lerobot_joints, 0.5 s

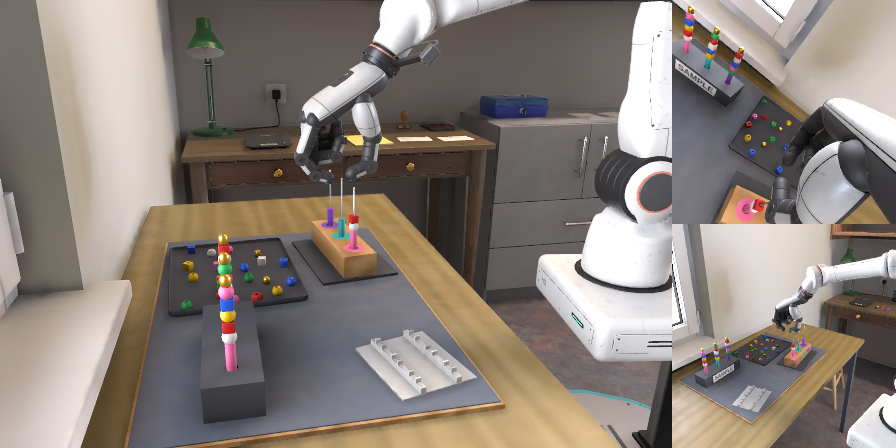R joints -2 -3 109 -3 47 -28, 599 64 178, -4 -1 -100, 97 22 -4, 6, tips 24 46 155, 25 87 157, 9 61 103, -14 57 93, -31 56 82. Torso joints 329. Base. Camera 623 981 427, -2 -94 -33, -100 2 0
{"j1.pos": -2.1, "j2.pos": -3.5, "j3.pos": 108.8, "j4.pos": -3.1, "j5.pos": 47.4, "j6.pos": -28.4, "grip.pos": 5, "thumb_x.pos": 24.4, "thumb_y.pos": 46.0, "thumb_z.pos": 154.9, "index_x.pos": 24.9, "index_y.pos": 87.0, "index_z.pos": 156.9, "middle_x.pos": 9.2, "middle_y.pos": 60.6, "middle_z.pos": 102.8, "ring_x.pos": -13.8, "ring_y.pos": 57.4, "ring_z.pos": 92.7, "little_x.pos": -31.0, "little_y.pos": 56.5, "little_z.pos": 82.2, "t1.pos": 329.1, "forward.pos": 0.0, "left.pos": 0.0, "turn_left.pos": 0.0}

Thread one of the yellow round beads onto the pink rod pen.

{"j1.pos": -9.3, "j2.pos": 9.1, "j3.pos": 106.2, "j4.pos": -14.3, "j5.pos": 32.6, "j6.pos": 0.8, "grip.pos": 5, "thumb_x.pos": 24.5, "thumb_y.pos": 46.2, "thumb_z.pos": 154.9, "index_x.pos": 24.7, "index_y.pos": 85.9, "index_z.pos": 156.7, "middle_x.pos": 9.2, "middle_y.pos": 61.6, "middle_z.pos": 104.8, "ring_x.pos": -13.8, "ring_y.pos": 57.6, "ring_z.pos": 93.0, "little_x.pos": -30.6, "little_y.pos": 55.5, "little_z.pos": 83.8, "t1.pos": 329.1, "forward.pos": -0.1, "left.pos": 0.0, "turn_left.pos": 0.0}
